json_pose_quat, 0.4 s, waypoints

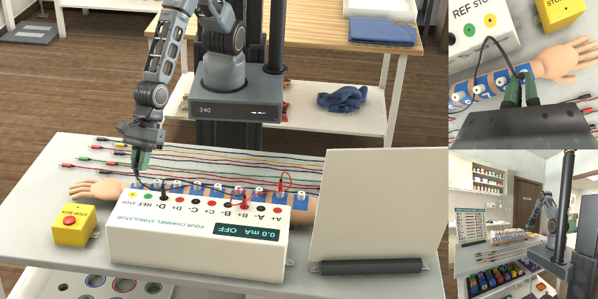R 580 -171 127, 51 -12 -85, -24 -97 0, 11. Base. Camera 1871 183 1035, -83 -8 -54, -10 99 0
{"arm": {"position": [0.580, -0.171, 0.127], "rotation": [0.032, 0.955, -0.118, 0.269], "gripper": 0.011}, "base": [0.000, 0.000, 0.000]}

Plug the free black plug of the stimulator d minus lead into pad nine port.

{"arm": {"position": [0.580, -0.172, 0.116], "rotation": [0.031, 0.955, -0.121, 0.267], "gripper": 0.000}}
